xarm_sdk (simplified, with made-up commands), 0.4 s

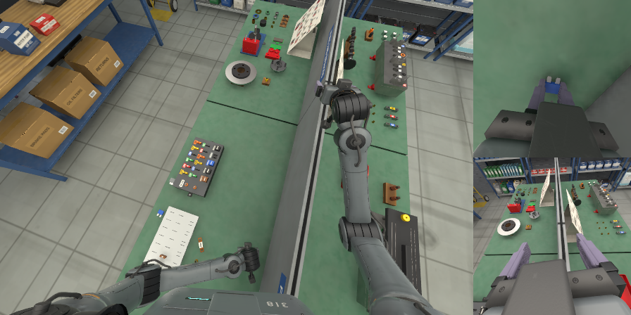R 684 -314 511, 85 -19 -49, -16 -98 9, 94. L 87 -55 20, 1 0 -100, 2 -100 0, 28. Base. Camera 216 3 974, 36 2 -93, 6 -100 0
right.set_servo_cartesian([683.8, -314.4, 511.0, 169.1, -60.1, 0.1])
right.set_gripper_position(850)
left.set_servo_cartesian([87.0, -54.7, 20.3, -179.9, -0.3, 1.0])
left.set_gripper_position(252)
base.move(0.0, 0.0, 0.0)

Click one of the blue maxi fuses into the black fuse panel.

right.set_servo_cartesian([683.8, -314.3, 511.0, 169.1, -60.1, 0.1])
left.set_servo_cartesian([98.8, -40.7, 51.5, -180.0, -0.3, -6.7])
left.set_gripper_position(0)
base.move(-0.1, 0.1, 0.0)
